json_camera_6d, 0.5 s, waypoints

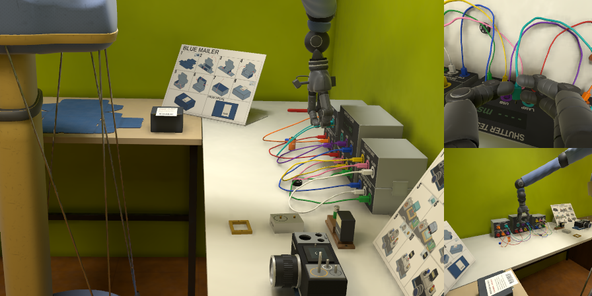R 313 -67 1851, 9 98 16, -12 -15 98, 6, tips 0 -18 159, 15 6 160, -15 15 160. Base. Camera 640, 3 -95 -31
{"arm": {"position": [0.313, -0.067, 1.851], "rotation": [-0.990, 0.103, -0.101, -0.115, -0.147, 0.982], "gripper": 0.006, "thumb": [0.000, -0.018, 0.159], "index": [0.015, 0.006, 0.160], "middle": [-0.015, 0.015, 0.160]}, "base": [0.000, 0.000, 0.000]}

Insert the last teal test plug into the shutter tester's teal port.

{"arm": {"position": [0.326, -0.033, 1.890], "rotation": [-0.987, 0.092, -0.128, -0.141, -0.143, 0.980], "gripper": 0.000, "thumb": [0.000, -0.002, 0.150], "index": [0.015, -0.006, 0.153], "middle": [-0.015, 0.002, 0.154]}, "base": [0.000, 0.000, 0.001]}
